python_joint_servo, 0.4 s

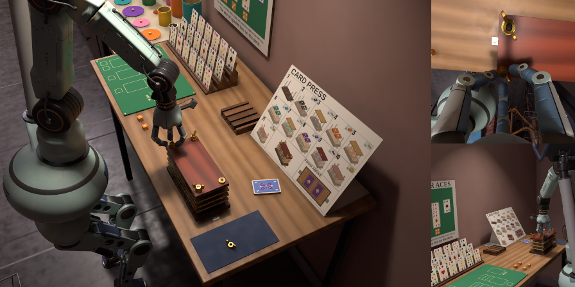R joints 36 -3 131 8 45 73, 246 -184 148, -1 1 -100, -42 -91 0, 23, tips 0 -17 146, 24 6 148, -14 8 143. Torso joints 227. Base. Camera -49 -1091 1079, 32 63 -71, 89 -45 0
arm.servo_j([0.630, -0.054, 2.282, 0.144, 0.790, 1.278])
arm.gripper.move(0.023)
arm.move_thumb(0.000, -0.017, 0.146)
arm.move_index(0.024, 0.006, 0.148)
arm.move_middle(-0.014, 0.008, 0.143)
torso.move(0.227)
base.move(0.000, 0.000, 0.000)

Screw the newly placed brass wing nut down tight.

arm.servo_j([0.732, -0.040, 2.130, 0.145, 0.931, 1.176])
arm.gripper.move(0.029)
arm.move_thumb(0.000, -0.023, 0.147)
arm.move_index(0.020, 0.010, 0.146)
arm.move_middle(-0.018, 0.011, 0.146)
